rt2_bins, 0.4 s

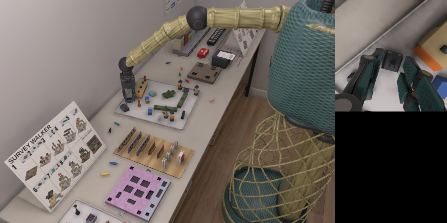R 946 -18 43, 0 0 -100, -84 -54 0, 34. Base. Camera 292 1290 1188, 23 -72 -66, -95 -30 1

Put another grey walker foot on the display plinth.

0 128 128 121 128 128 128 254 128 128 128
